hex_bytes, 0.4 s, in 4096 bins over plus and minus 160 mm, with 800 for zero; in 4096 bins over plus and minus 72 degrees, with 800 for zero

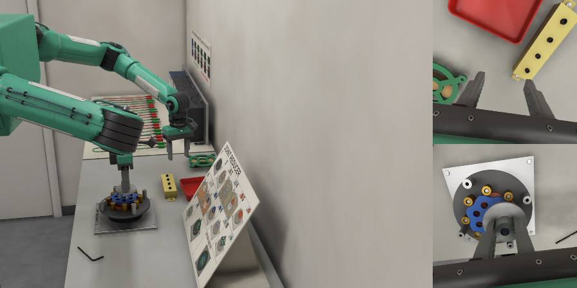R -285 706 1430, 0 100 -1, 24 -1 -97, 26. L -137 733 1738, -1 100 0, -85 -1 -52, 59. Base. Camera 843, 0 37 93, 100 -1 0

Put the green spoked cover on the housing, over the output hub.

7C06DD81D7FE8007F2FEF57C3988518007FE9A275C800800800
